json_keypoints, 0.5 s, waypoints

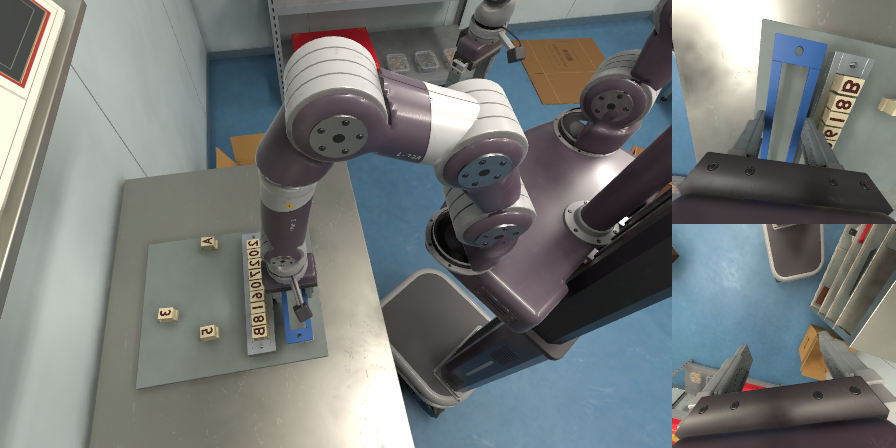R 322 -137 229, 0 0 -100, 0 100 0, 94. L 229 436 75, 0 0 -100, 51 86 0, 51. Base. Camera -24 551 806, 38 -34 -86, -64 -76 1
{"right": {"points": [321.7, -136.7, 349.3, 321.5, -193.8, 229.4, 321.5, -79.8, 229.3]}, "left": {"points": [228.5, 435.8, 195.2, 246.8, 466.5, 75.2, 210.6, 405.6, 75.1]}, "base": [0.0, 0.0, 0.000]}

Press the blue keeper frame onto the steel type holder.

{"right": {"points": [322.9, -134.9, 349.4, 322.6, -192.0, 229.5, 322.6, -78.0, 229.4]}, "left": {"points": [268.8, 504.1, 190.2, 284.3, 530.1, 70.1, 253.3, 477.7, 70.2]}}
